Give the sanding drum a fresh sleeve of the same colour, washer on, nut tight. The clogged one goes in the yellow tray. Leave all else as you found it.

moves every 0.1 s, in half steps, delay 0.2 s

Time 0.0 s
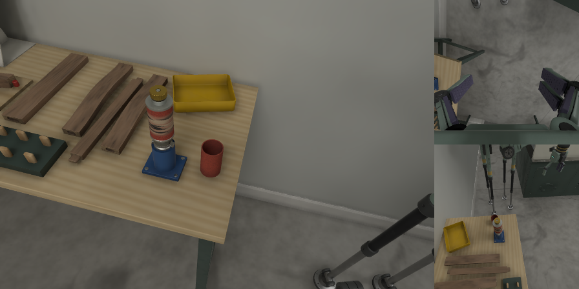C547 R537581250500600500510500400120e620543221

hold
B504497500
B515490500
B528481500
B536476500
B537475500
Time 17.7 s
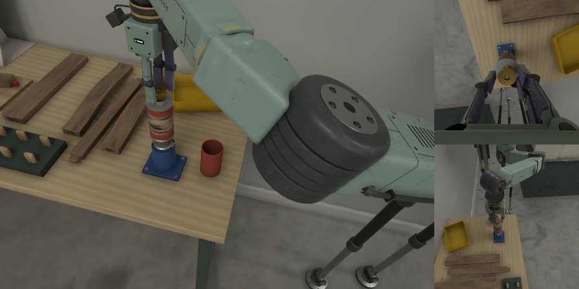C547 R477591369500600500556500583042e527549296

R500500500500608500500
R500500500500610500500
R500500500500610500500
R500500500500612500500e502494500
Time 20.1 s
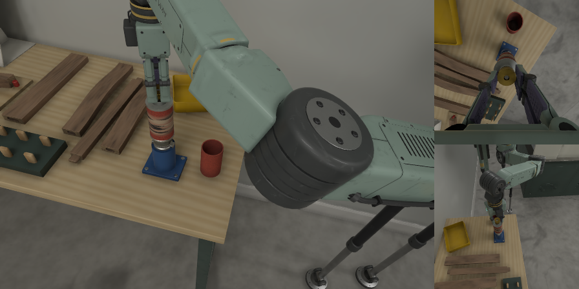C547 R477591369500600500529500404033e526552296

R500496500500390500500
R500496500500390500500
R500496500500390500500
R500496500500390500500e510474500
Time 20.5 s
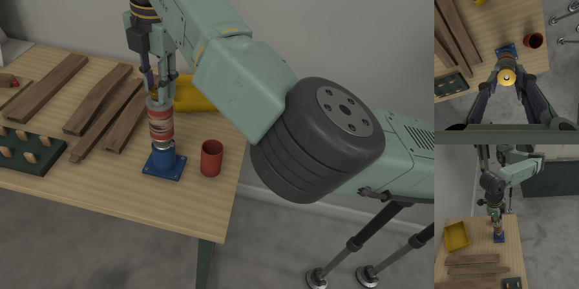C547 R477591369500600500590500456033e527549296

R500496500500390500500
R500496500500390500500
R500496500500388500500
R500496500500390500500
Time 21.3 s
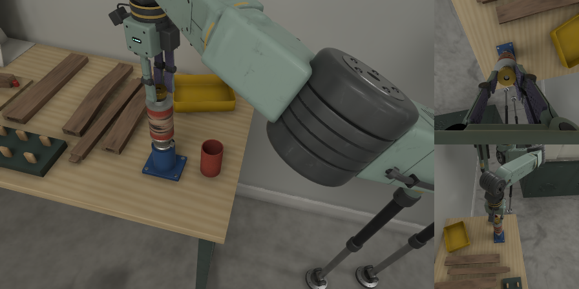C547 R477591369500600500527500596033e530541296

R500496500500388500500
R500496500500390500500e502494502
R500496500500392500500e498506498
R500496500500390500500
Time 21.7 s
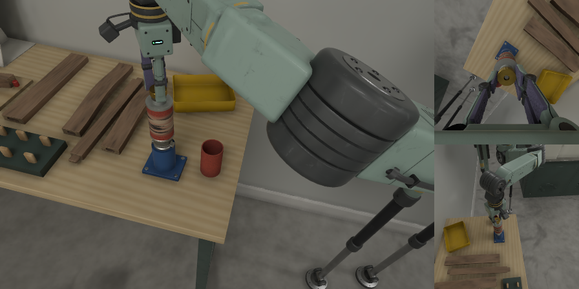C547 R477591369500600500448500585033e530541296

R500496500500390500500e500498502
R500496500500392500500e498504500
R500496500500390500500
R500496500500398500500
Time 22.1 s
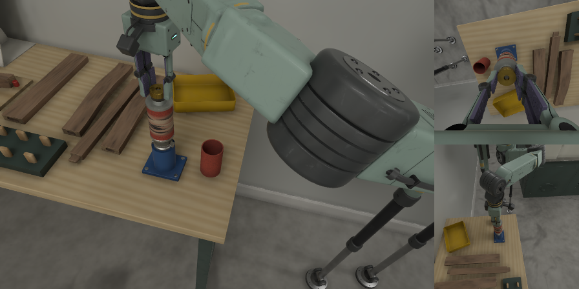C547 R477591369500600500402500519033e530542296

R500496500500434500500
hold
hold
hold
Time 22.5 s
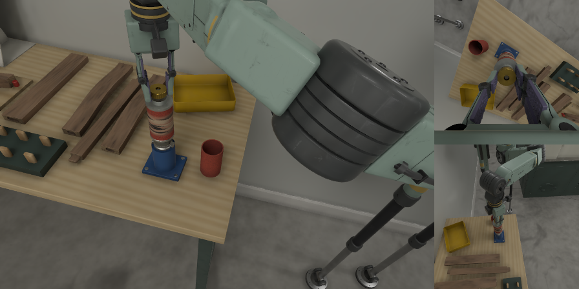C547 R477591369500600500404500471033e531539296

R500498500500506500510
R500498500500518500509
R500500500500554500500
R500502500500590500500
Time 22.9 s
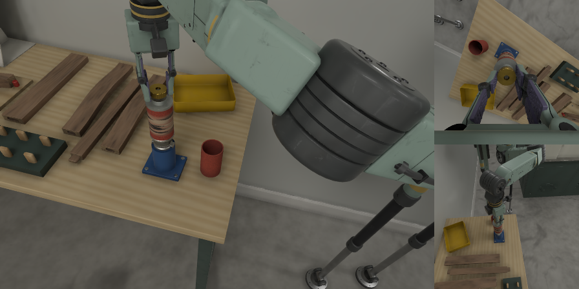C547 R477590369500600500403500476040e530539296

R500502500500606500500
R500500500498608500500
R500502500498612500500
R500502500500610500500
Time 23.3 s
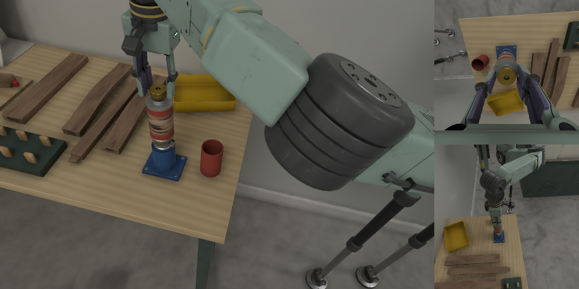C547 R477590369500600501408500538042e529542296

R500502500500612500500
R500498500500612500500
R500500500500610500500e492522501
R500500500500608500500
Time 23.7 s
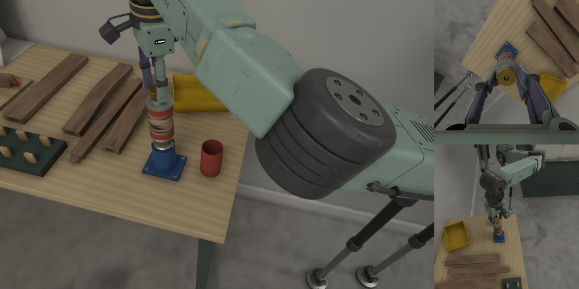C547 R477590369500600500477500597042e527547296

R500502500500610500500
R500500500500608500500
R500500500500608502500
R500500500500612502500
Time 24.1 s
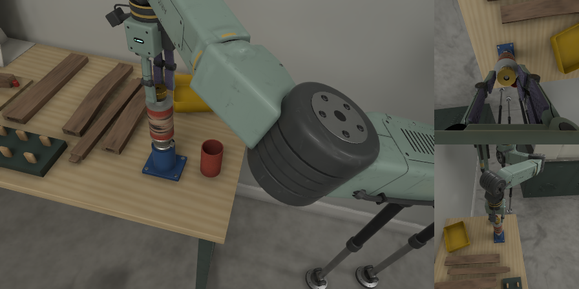C547 R477590369500600500555500584042e526551296

R500500500500612500500e502496500
R500500500500610500500
R500500500500608500500
R500502500500610500500
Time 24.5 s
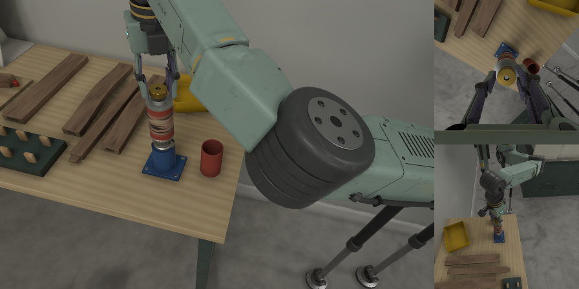C547 R477590369500600500597500525042e526552296

R500500500500612500500e500500500
R500500500498608500500e506482499
R500500498500610502500
R500500500500610500500
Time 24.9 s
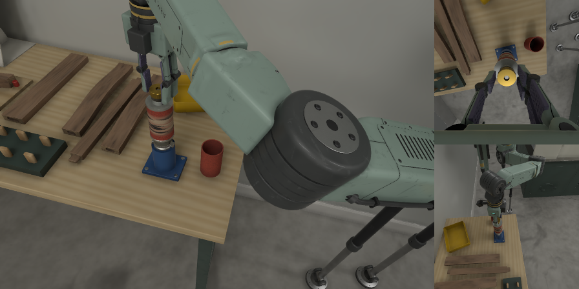C547 R477591369500600500584500446042e526553296

R500500500500612500500
R500500502500612500500e500498502
R500500500500608500500e504488499
R500500498500608500500
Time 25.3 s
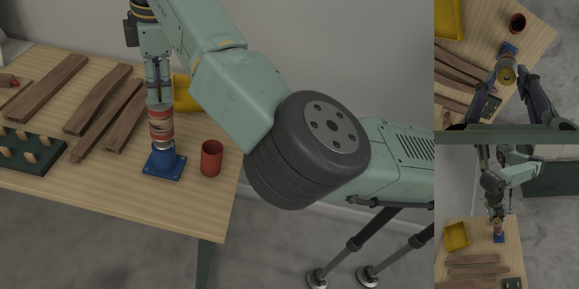C547 R477591369500600500507500400042e526552296

R500500500500610500500
R500500500500602500460
R500500500500560500460
R500500500500504500460
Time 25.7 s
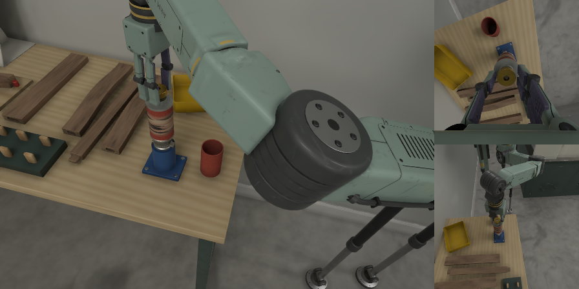C547 R477591369500600500433500426041e525553296

R500500500500450500500
R500500500500410500500
R500498500500394500500
R500498500500390500500
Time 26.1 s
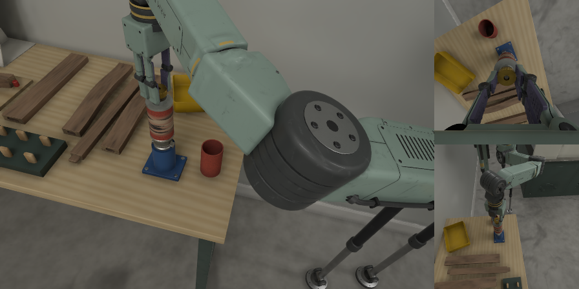C547 R477591369500600501448501415033e526553296

R500498500500390500500
R500496500500390500500
R500496500500388500500
R500496500500388500500
